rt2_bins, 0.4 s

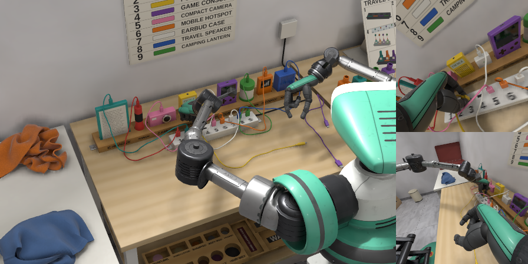R 503 -82 174, -62 35 -71, 50 87 0, 14, tips 15 26 124, 15 67 125, 7 44 74, -10 40 66, -21 39 60. L 706 184 64, 5 -3 -100, -99 -16 -4, 0, tips 14 -37 125, 17 -56 126, 7 -45 62, -10 -43 56, -22 -42 51. Base. Camera -593 770 1324, 67 -31 -67, -41 -91 1

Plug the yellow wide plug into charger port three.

0 128 128 128 128 128 128 219 128 128 128 128 128 128 128 128 128 128 128 128 128 128 128 128 128 124 128 128 129 255 128 128 128 128 128 128 128 128 128 128 128 128 128 128 128 128 128 128
